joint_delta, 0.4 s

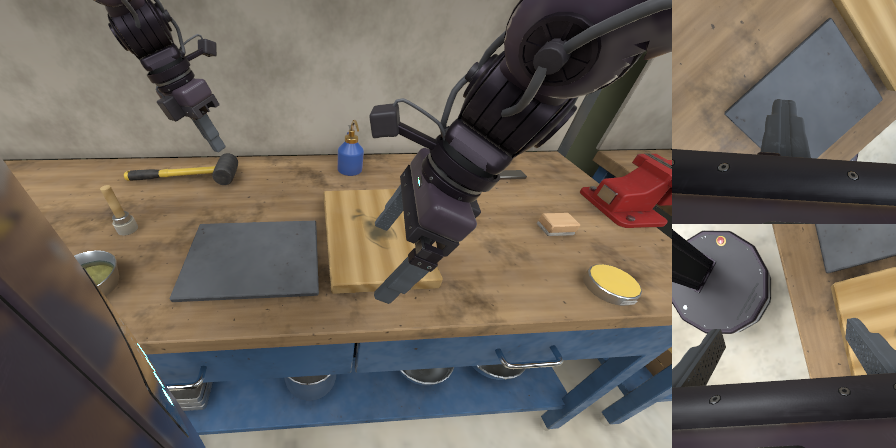R joints 126 22 -129 112 -33 34 -120, 394 5 226, -21 34 -92, 81 58 3, 110. L joints 19 106 -25 114 -60 15 115, 423 422 222, 26 -18 -95, -1 -98 18, 0. Torso joints 766. Camera 143 -124 502, 58 49 -64, 66 -75 2

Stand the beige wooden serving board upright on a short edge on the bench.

R381667531518512475589500 L456387559432514430468500
